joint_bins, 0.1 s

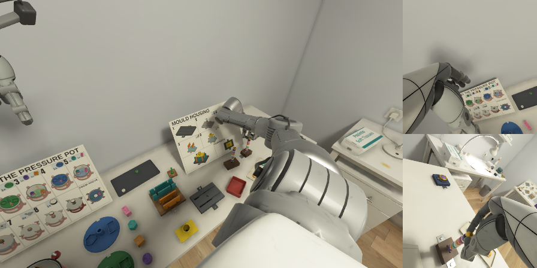R joints 13 64 -21 60 48 -104 145, 348 -804 126, -4 -2 -100, -93 -35 4, 3, tips 18 37 122, 19 64 123, 7 48 68, -11 47 60. L joints 109 33 -66 85 -105 94 -106, 596 -82 604, 0 0 -100, -100 0 0, 104, tips 9 10 133, 25 -112 135, 6 -113 135, -11 -113 131. Torso joints 897. Base. Camera 109 -70 803, 46 -59 -66, -78 -62 0

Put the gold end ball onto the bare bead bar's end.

128 128 128 128 128 128 128 9 128 128 128 128 128 128 128 128 128 128 128 128 128 128 128 128 128 128 128 255 128 128 128 128 128 128 128 128 128 128 128 128 128 128 128 128
